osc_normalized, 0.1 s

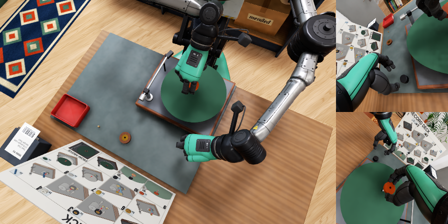R 471 95 1007, 0 0 -100, 100 -8 0, 30, tips 14 23 124, 24 68 125, 6 69 125, -10 43 56, -22 42 51. L 649 173 951, 1 -1 -100, -27 96 -1, 42, tips 15 -18 125, 23 -75 125, 6 -75 125, -10 -40 66, -21 -39 60. Base. Camera 745 163 1588, -25 -18 -95, -40 92 -6

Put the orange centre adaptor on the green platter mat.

[0.000, 0.000, 0.000, 0.000, 0.000, 0.000, 0.69, 0.000, 0.000, 0.000, 0.000, 0.000, 0.000, 0.000, 0.000, 0.000, 0.000, 0.000, 0.000, 0.000, 0.000, 0.000, 0.003, -0.005, -0.035, 0.000, 0.000, 0.000, 0.13, 0.000, 0.000, 0.000, 0.000, 0.000, 0.000, 0.000, 0.000, 0.000, 0.000, 0.000, 0.000, 0.000, 0.000, 0.000, 0.000, 0.000, 0.000]
